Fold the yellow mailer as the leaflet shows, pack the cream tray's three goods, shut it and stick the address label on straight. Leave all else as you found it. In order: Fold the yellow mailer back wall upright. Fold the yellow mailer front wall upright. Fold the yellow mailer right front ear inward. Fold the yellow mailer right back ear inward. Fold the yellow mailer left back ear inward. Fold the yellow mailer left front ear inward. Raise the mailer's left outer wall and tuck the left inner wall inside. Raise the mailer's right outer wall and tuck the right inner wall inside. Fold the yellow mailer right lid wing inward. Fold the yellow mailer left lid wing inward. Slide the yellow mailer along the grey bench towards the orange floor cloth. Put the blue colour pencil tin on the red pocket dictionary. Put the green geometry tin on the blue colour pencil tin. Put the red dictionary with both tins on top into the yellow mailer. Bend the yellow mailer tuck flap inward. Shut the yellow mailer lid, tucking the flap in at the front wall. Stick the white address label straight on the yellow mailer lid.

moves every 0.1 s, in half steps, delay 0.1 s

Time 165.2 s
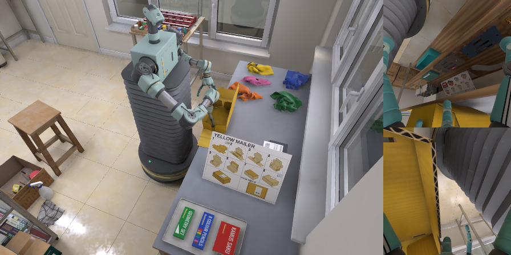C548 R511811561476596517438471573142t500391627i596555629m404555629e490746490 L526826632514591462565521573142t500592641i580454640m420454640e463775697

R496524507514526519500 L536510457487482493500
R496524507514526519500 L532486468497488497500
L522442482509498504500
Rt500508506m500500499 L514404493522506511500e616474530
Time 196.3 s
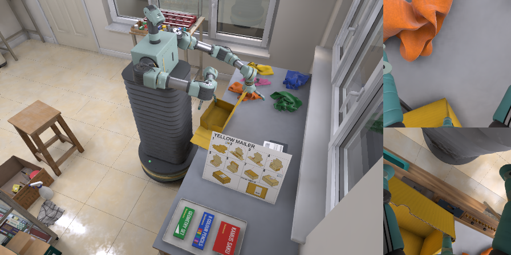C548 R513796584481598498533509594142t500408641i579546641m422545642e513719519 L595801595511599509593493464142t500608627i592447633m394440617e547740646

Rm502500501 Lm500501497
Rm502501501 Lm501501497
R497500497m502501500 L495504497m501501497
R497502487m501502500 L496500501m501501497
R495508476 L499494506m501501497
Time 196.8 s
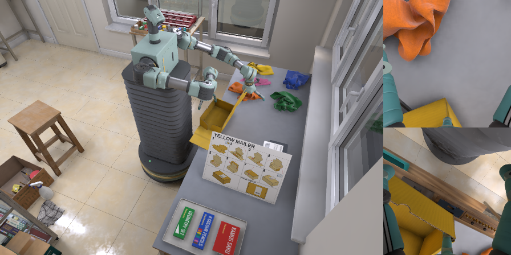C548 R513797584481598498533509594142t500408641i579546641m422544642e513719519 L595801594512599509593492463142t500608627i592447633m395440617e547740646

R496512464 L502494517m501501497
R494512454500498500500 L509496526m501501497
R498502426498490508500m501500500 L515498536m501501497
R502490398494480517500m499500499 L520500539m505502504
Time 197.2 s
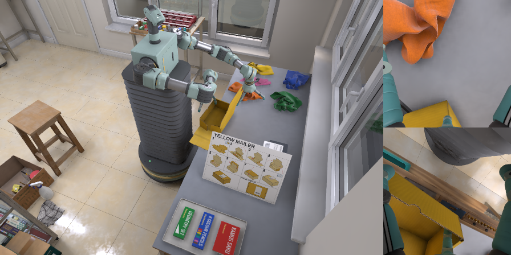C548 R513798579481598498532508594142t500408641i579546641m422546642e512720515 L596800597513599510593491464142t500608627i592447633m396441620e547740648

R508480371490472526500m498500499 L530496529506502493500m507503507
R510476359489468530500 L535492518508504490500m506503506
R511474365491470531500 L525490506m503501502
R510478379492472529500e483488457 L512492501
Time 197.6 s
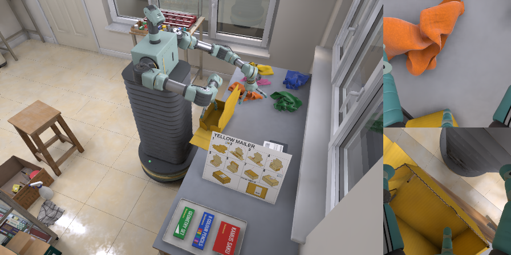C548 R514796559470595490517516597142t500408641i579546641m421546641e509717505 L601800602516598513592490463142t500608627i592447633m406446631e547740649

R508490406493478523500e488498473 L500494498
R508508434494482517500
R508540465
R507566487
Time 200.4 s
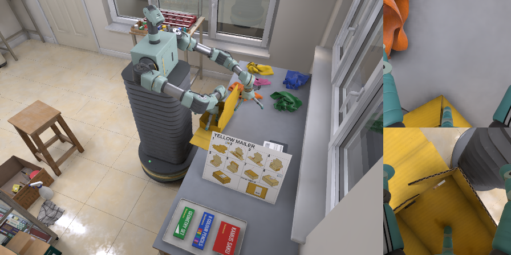C548 R518806544463591483502519598142t500408641i579546641m425546642e505724499 L593804583514599507583492444142t500608627i592447633m407448633e546743637

R510512492m489502495 L497498516m496496493
R508512492m487503494 L497498514m497495492
R508512492m485503493 L497500512500502500500m497494491
Rm483503492 Lm496493489
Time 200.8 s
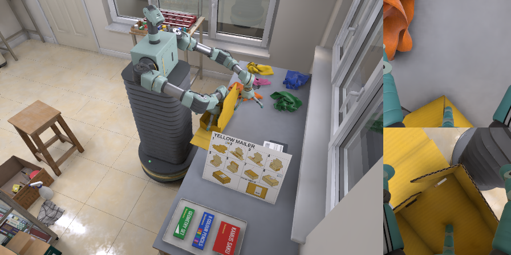C548 R519806543463591483501518598142t500408641i579546641m429547644e505724500 L593804585514599507583492445142t500608627i592447633m406450633e546743639

Rm482503491 L497500505m494491486
Rm481503490 Lm492490483
Rm482502490 Lm491488480
Rm484500491 Lm492488481
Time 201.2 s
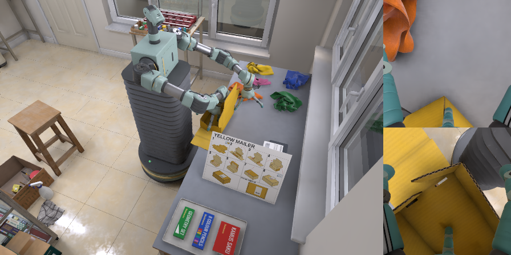C548 R520806543463591483501518598142t500408641i579546641m422549641e505724500 L593805585514599507584492446142t500608627i592447633m404449631e546743640

Rm486499493 Lm493489482
Rm489498494 Lm493490483
Rm492497497 Lm494491483
R497500495m496497499 L497496495m494492484
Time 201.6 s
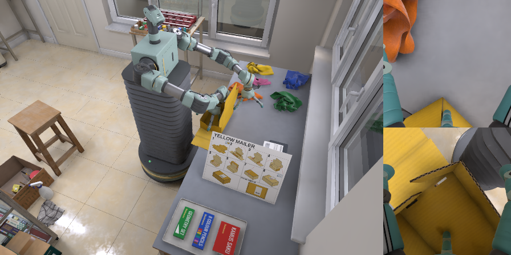C548 R520807543462591483501519598142t500408640i579546641m412549636e505725500 L593805586515599507583492445142t500608627i592447633m403443628e546743640

R497476495m499496501 L508500492500506502500m494493485
R497446495m502496502 L519500496500502502500m494495486
R500410498m504496503 L523494524500492498500m497499491
R500386500m508499504 L521488556503478495500m503505504
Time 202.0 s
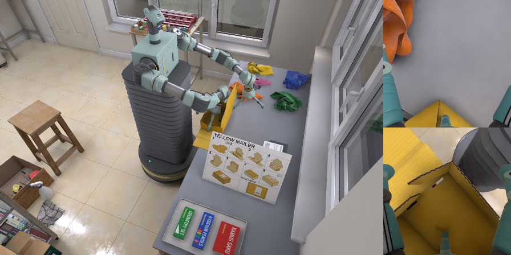C548 R520803542460590482501520598142t500408640i579546641m411546636e506723501 L595805585514599507583492444142t500608627i592447633m399437620e546743639

R496388501m508501504 L511484578504468491500m505507507
R484404500500502500500 L500484584506464491500m505506506
R462432498503502495500m504501502 L484484581506460493500
R434456494504502491500e471472445 L471482578505456495500m499500498
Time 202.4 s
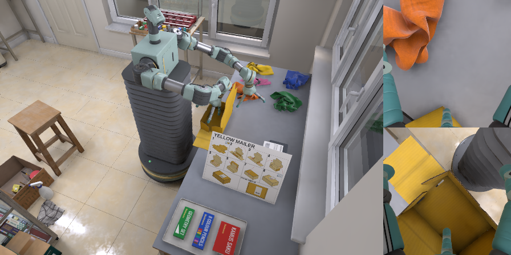C548 R519787542460590481502521598142t500408641i579546641m419546640e507709499 L597804596516598512590490458142t500608627i592447633m406445631e546742645

R396476487508500483500 L457482575505452497500
R368488487511500480500 L449480573505450497500
R353498488511502476500 L443480572505448497500
R354508495511506476500 L440478567505448497500
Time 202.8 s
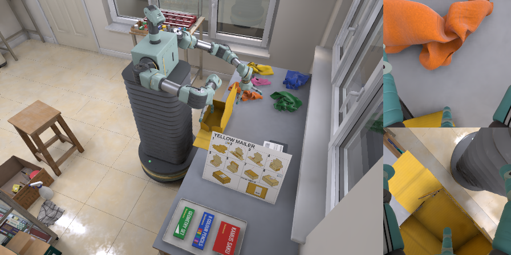C548 R505783541468594485504517598142t500408641i579546641m420546641e502705489 L591801608515597518598489481142t500608627i592447633m408447633e546740656

R373522501511510478500e451538442 L440478559505452497500
R407524506510510482500e462546459 L447478548505460497500
R443518506 L463484531502474498500
hold
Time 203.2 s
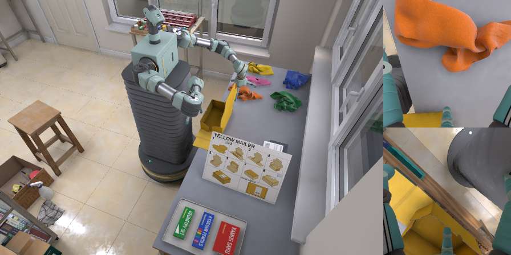C548 R487786541479597492510511599142t500408641i579546641m421546641e494709479 L582798617512597523599487506142t500608627i592447633m408447633e545737666

L490494506
hold
hold
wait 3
R496498499 L496496499
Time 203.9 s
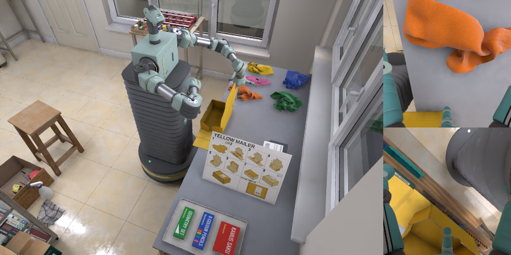C548 R485787541480598493511509599142t500408641i579546641m421546641e493712478 L581797618511596524599487509142t500608627i592447633m408447633e544736668

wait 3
R498498481500492498500 L475482501502494500500
R500500463501484496500 L453466500504486499500
R501500447501476496500 L426448500507480497500
R503500439501470494500 L411438497507476497500
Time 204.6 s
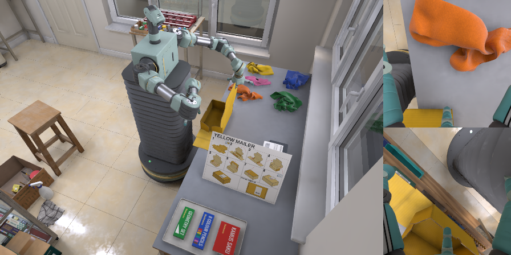C548 R485787538481598492507509599142t500408641i579546641m421546641e491712476 L577795618510596525598486513142t500608627i592447633m408447633e545734668

R504498435503468495500 L406442488507478497500
R504498433503468495500 L410452470506482499500
R505500431503466495500 L417470439506488499500
R503504429504466493500 L422482409e531476398
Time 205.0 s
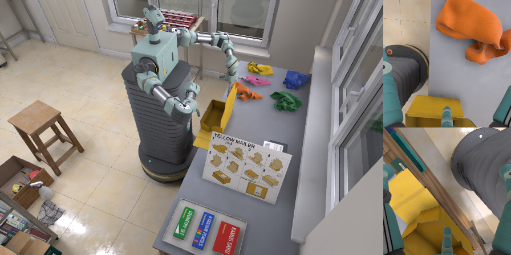C548 R486787528485599491490507599142t500408641i579546641m421546641e483712468 L563787616509595529596484523142t500608627i592447633m408447633e547726669

R496514423506472489500 L427492392506496499500e527490377
R485524419510480484500 L432498389
R474534423512490482500 L443512404504500499500
R466542429514496481500 L456528423
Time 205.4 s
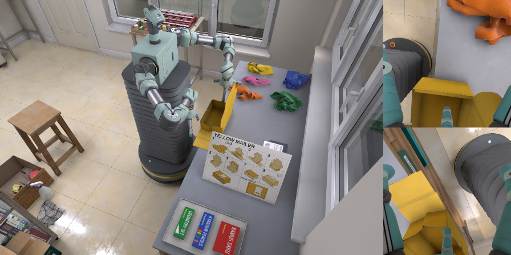C548 R486790516492599494476504597142t500408641i579546641m421546641e468714459 L553786600508594532595483525142t500608627i592447633m408447633e552722653

R462548440515504479500 L469558446
R462552451517508479500 L481586465
R465556466517510479500 L488606479
R472558478514510481500 L493608486e465598482
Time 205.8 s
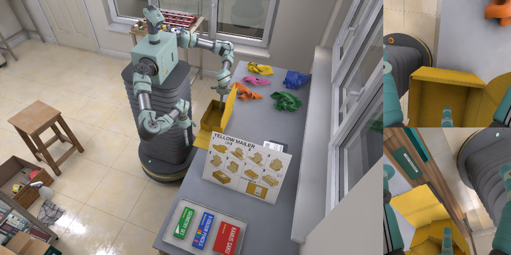C548 R481798507502600503478498597142t500408641i579546641m421546641e444720451 L548795591508594534595483524142t500608627i592447633m408447633e552728641

R478564489514510481500 L497588493500500500500e468584489
R482568496515510479500 L498564500
R485570503517508479500 L500546508
R487568505514508481500 L503540515
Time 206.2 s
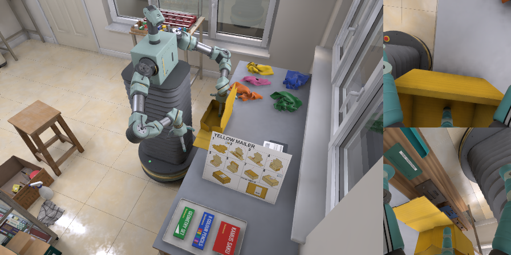C548 R478808505513599511482492598142t500408641i579546641m421546641e429724449 L548809589508594534595483525142t500608627i592447633m408446633e547741638

R490558508514506483500 L502542521m496499495
R492546507511506486500 L501548523m497500495
R497528503 L500544518m498500496
R500514502 Lm499502497
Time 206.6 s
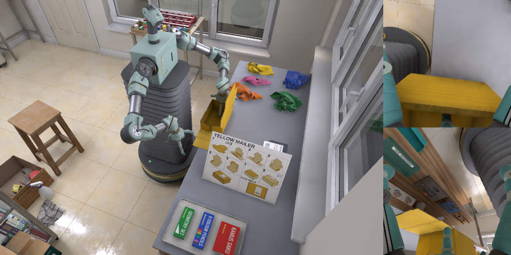C548 R477817506522596517485486598142t500408641i579546641m421546641e422728450 L549812591508596527596485525142t500608627i592447633m403443627e545745643

L496532507m501503498
Lm500503497
Lm499503496
Lm498502495
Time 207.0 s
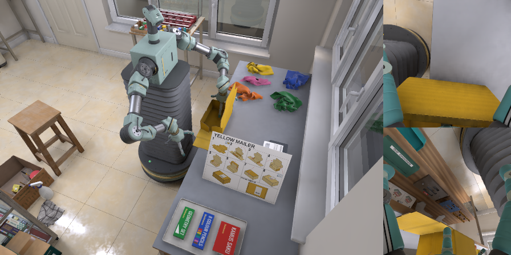C548 R477818506523596518485485598142t500408641i579546641m421546641e421728450 L549813592507597524596486525142t500608627i592447633m400441624e544747647

Lm500503497
Lm501503498
Lm502503498
Lm502503498
Lm502503498
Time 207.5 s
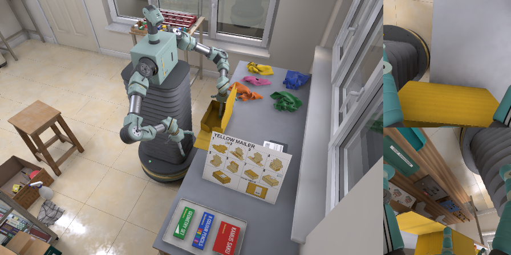C548 R477818506523596518485485598142t500408641i579546641m421546641e421728450 L549814592507597525596486525142t500608627i592447633m396440619e544747646

Lm502503499
Lm503503499
Lm503502500
Lm503502500
Lm503502500
R502514502501504496500 Lm503502500
R505542505504514491500 L495516505m503502500
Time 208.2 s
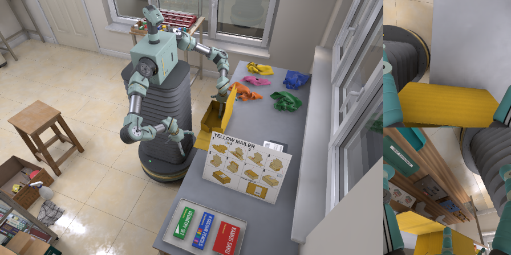C548 R477818506523596518485485598142t500408641i579546641m421546641e421728450 L549814592507596526596486525142t500608627i592447633m395440617e544747646

R506576510510524484500 Lm503502500
R507600514513530478500 L496516507m503502500
R507600516513530476500 L496516509m504502500
R513580515513526480500 L495516511m504502500
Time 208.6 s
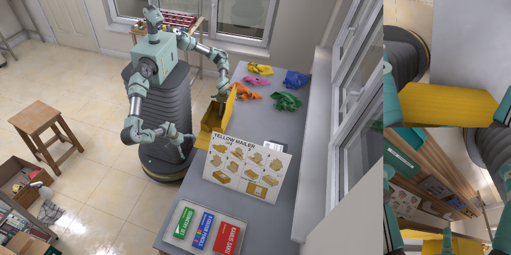C548 R478830508533592519496481598142t500408641i579546641m421546641e420734452 L549814592507596526596486525142t500608627i592447633m395440617e544747646

R530552511509520486500 L495516511m504502500
R556526508506514489500 Lm504502500
R566504506504510491500 Lm504502500
R556482506502506492500 Lm504502500
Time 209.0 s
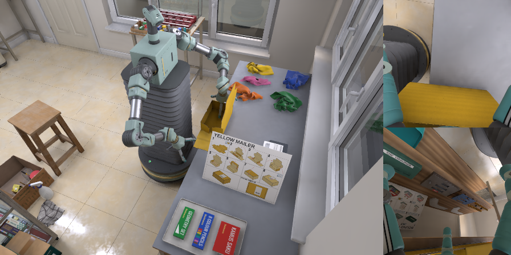C548 R484838509543588520504476597142t500408641i579546641m421546641e419744456 L549814592507596526596486526142t500608627i592447633m395440617e544747646

R532454503 Lm504502500
R509422498 Lm504501500
R497392493496500509500 Lm504501500
R496372491491494523500 Lm504501500
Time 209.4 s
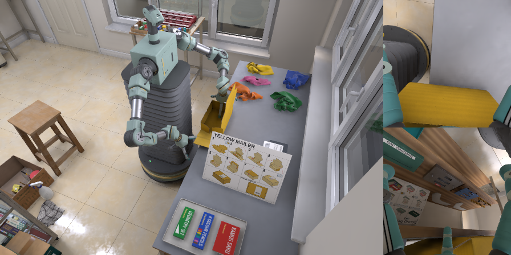C548 R489831509545587519506476597142t500408641i579546641m422546642e421743456 L549814592507596526596486526142t500608627i592447633m395440617e544747646

R500372490487488532500m497500498 Lm504501500
R506386491485480531500m496501497 Lm504501500
R515408495486472526500m496501497 Lm504501500
R529426496487462520500 Lm504502500
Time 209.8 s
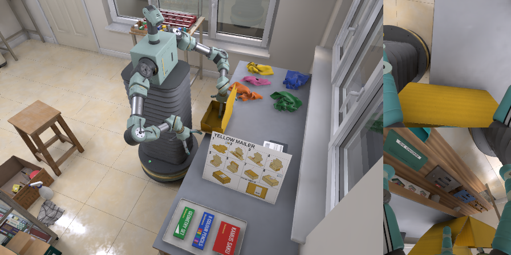C548 R489813507532594515503483598142t500408641i579546641m422545641e425732452 L549814592507596526595486526142t500608627i592447633m395439617e544747646

R545438500488454516500m497502498 Lm504502500
R555446502489450514500m497502498 Lm504502501
R561448503489450514500 Lm504502501
R562446505489450512500m497503498 Lm504502501
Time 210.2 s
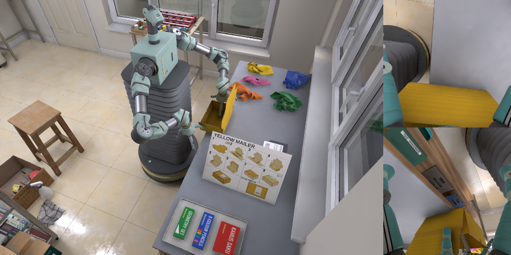C548 R495804507520597515482489598142t500408641i579546641m421545641e435727450 L549814592507596526595486526142t500608627i592447633m395439617e544747646

R566446506489450512500 Lm504502501
R569446511487450512500 Lm504502501
R573446514487450512500 Lm504502501
R578448519486452509500 Lm504501501
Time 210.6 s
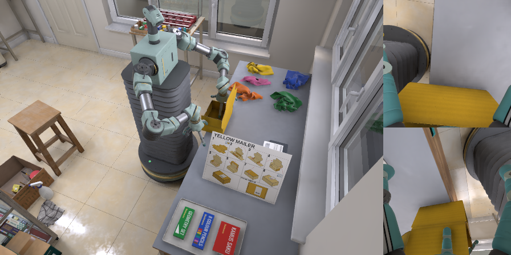C548 R505796507510599513457493590142t500408641i579546641m420546640e449722452 L549814592507596526596486526142t500608627i592447633m395439617e544747646

R578456527484458509500e614460539 Lm504501501
R575470543481470510500e625466554 Lm504501501
R566490555477484511500 Lm504502501
R556510563473494510500 Lm504502501
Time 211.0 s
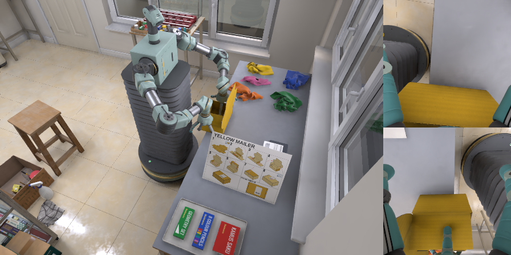C548 R516790511502600506439497579142t500408641i579546641m423546642e465716458 L549814592507596526595486526142t500608627i592447633m395439617e544747646

R543532556471500512500m494502497 Lm504502501
R527552543469502512500m494502497 Lm504502501
R514564521469502512500 Lm505502501
R498568498464500513500m498500499 Lm505502501
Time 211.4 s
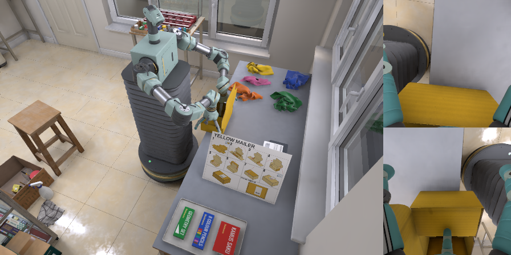C548 R523795519496600491438505578142t500408641i579546641m418548639e483715469 L549814592507596526596486526142t500608627i592447633m395439617e544747646

R490558479462504514500m500499500 Lm505502501
R484544472460512516500m501499501 Lm505502501
R479526465464518517500m503498502 Lm505502501
R476510460471520512500m504497503 Lm505502501
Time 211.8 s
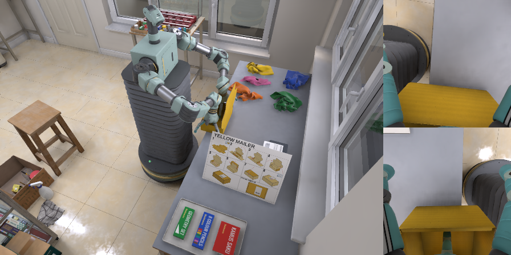C548 R521804516488595473439515578142t500408640i579546641m415549637e492718478 L549814592507596526595486526142t500608627i592447633m395439617e544747646

R476496458479516510500m505496504 Lm505502501
R478488460m506495505 Lm505502501
R483488464m510492508 Lm505502501
R486492468495502503500m515489511 Lm505502501
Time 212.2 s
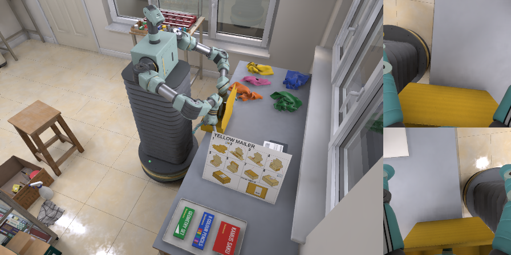C548 R518804511481592464444520581142t500408640i579546641m409554632e495716481 L549814592507596526595486526142t500608627i592447633m395439617e544747646

R491498474496500501500m519486514 Lm505502501
R492510480m523483516 Lm505502501
R493518484m527481517 Lm505502502
R493524486m530479518 Lm505502502
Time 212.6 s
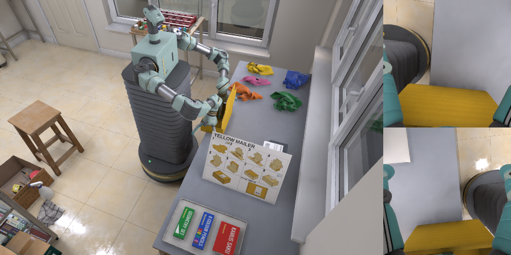C548 R517804509481591464444520580142t500408640i579546641m406556630e494716479 L549814591507596526596486526142t500608627i592447633m395439617e544747646

R493526484m533476519 Lm505502502
Rm536475519 Lm505502502
Rm538473519 Lm505502502
Rm540472519 Lm505502502
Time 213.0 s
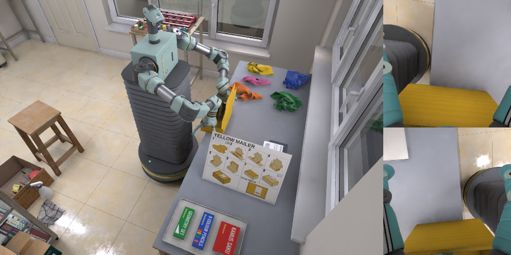C548 R518805509483593467444519581142t500408640i579546641m409554631e492717478 L548814591507596526595486526142t500608627i592447633m395439617e544747645

Rm542470519 Lm505502502
Rm544469519 Lm505502502
Rm546468519 Lm505502502
Rm547467519 Lm505502502
Lm505502502
Rm546467518 Lm505502502
Lm506502502
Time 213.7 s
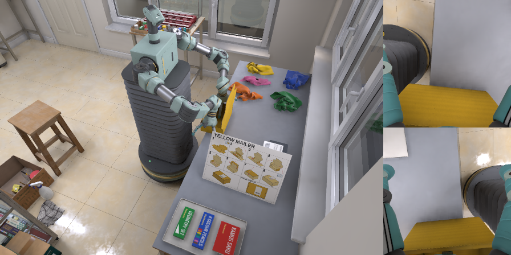C548 R518805510484593468444518581142t500408641i579546641m412552634e491718477 L549814591507596526596486526142t500608627i592447633m395439617e544747645

Lm506502502
Lm506502502
Lm506502502
Rm545467517 Lm506503503
Lm506503503
Lm506503503
Lm506503503
Lm506503503
Lm506503503
Lm506503503
Lm506503503
Lm506503503
Lm506502503
Lm506502503
Lm506502503
Lm506503503
Lm506503503
Lm506503503
Lm506503503
Lm506503503
Lm507503503
Lm507503504
Lm507503504
Lm507503504
Lm507503504
Lm507503504
Lm507503504
Lm507503504
Lm507503504
Lm507503504
Lm507503504
Lm507503504
Lm507503504
Lm507503504
Lm507503504
Lm507503504
Lm507503504
Lm507503504
Lm507503504
Lm507503504
Lm508503504
Lm508503505
Lm508503505
Lm508503505
Lm508503505
Lm508503505
Lm507503505
Lm507503505
Lm507503505
Rm546468518 Lm507503505
Lm507504505
Lm507504505
Lm508504505
Lm508504505
Rm543470515 Lm508504505
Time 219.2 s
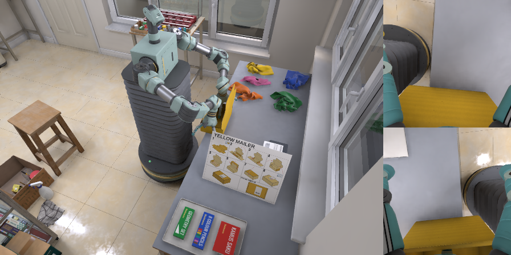C548 R518805510484593468444518581142t500408641i579546641m414549636e491718477 L548814591507596526596486526142t500608627i592447633m395439617e544747645

Lm507504505
Lm507504505
R491516484t500505503i494497504m514492507 L499512512t500492507i497502500m508506509
R498512491486500507500t500510506i490494506m505498503 L495504505517496496500t500487511i492505504m509506511
